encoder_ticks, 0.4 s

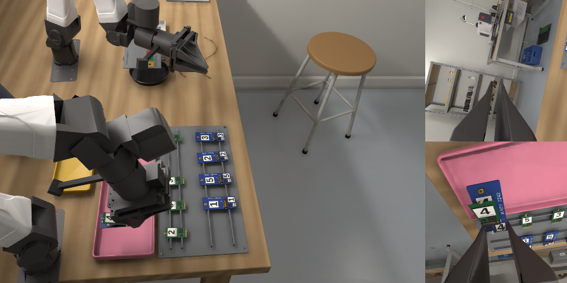R joints 9 -32 138 53 95 12, 236 -278 872, 35 -3 -94, 8 100 -1, 29. L joints 27 9 155 -71 84 94, 414 54 937, 84 -53 -5, -8 -3 -100, 10. Camera 271 -613 1466, 18 63 -76, 98 -18 8
2147,1688,3622,2654,3127,2187,29,2352,2153,3809,1241,3008,3115,10

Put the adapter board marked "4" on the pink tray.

2147,1692,3648,2623,3127,2187,19,2352,2153,3809,1241,3008,3115,10
